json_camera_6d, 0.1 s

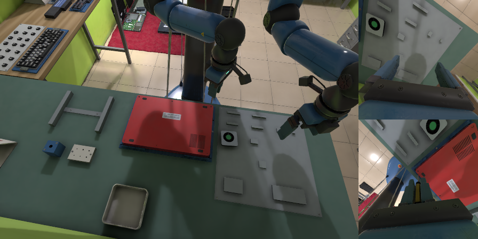R 124 -101 667, -2 51 86, -62 67 -41, 18. L 358 37 566, -2 52 86, 99 -11 9, 94. Base. Camera 633, 2 -52 -86
{"right": {"position": [0.124, -0.101, 0.667], "rotation": [0.781, 0.543, -0.308, -0.624, 0.667, -0.406], "gripper": 0.018}, "left": {"position": [0.358, 0.037, 0.566], "rotation": [-0.143, -0.849, 0.509, 0.989, -0.114, 0.089], "gripper": 0.094}, "base": [0.000, 0.000, 0.000]}

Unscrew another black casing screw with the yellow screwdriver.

{"right": {"position": [0.124, -0.100, 0.666], "rotation": [0.783, 0.541, -0.308, -0.622, 0.669, -0.406], "gripper": 0.000}, "left": {"position": [0.358, 0.037, 0.565], "rotation": [-0.143, -0.849, 0.509, 0.990, -0.114, 0.089], "gripper": 0.094}, "base": [0.000, 0.000, 0.000]}
